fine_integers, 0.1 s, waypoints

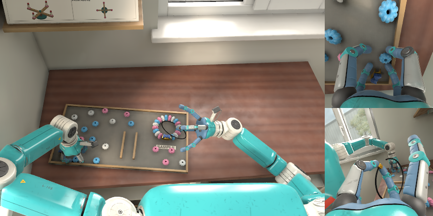R 389 74 199, -18 92 35, 39 40 -83, 6, tips 0 -9 122, 75 0 122, 0 10 123, -75 0 122. L 374 472 20, 1 0 -100, -77 -64 -1, 44, tips 0 28 123, 29 0 123, 0 -29 123, -28 0 123. Base. Camera -138 196 1080, 57 -5 -82, -3 -100 4
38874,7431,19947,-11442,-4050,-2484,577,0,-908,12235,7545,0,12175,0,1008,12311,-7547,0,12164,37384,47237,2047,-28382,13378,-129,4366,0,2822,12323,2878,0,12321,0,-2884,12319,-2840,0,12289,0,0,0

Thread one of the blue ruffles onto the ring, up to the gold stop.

38899,7413,19938,-11459,-4073,-2523,0,0,-304,11933,7483,0,12167,0,49,11842,-7501,0,12209,37401,47270,2050,-28471,13342,-118,3983,0,2521,12323,2478,0,12321,0,-2584,12319,-2540,0,12389,1,4,-8
